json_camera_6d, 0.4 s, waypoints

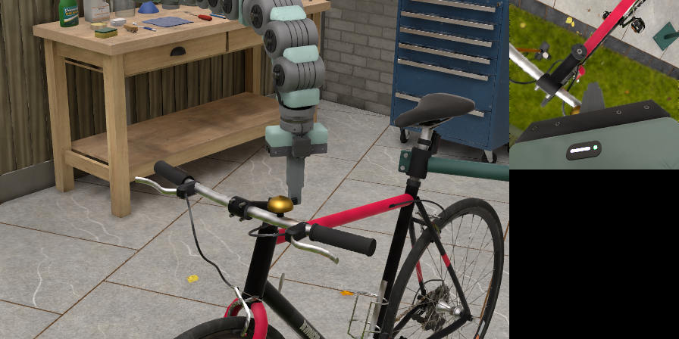R 78 54 1660, -1 93 37, 97 -8 22, 0. Base. Camera 1736, 1 -93 -36
{"arm": {"position": [0.078, 0.054, 1.660], "rotation": [-0.232, -0.363, 0.902, 0.973, -0.076, 0.219], "gripper": 0.000}, "base": [0.000, 0.000, 0.000]}

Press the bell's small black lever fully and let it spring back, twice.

{"arm": {"position": [0.092, 0.059, 1.642], "rotation": [-0.231, -0.354, 0.906, 0.973, -0.076, 0.218], "gripper": 0.000}, "base": [0.000, 0.000, 0.000]}
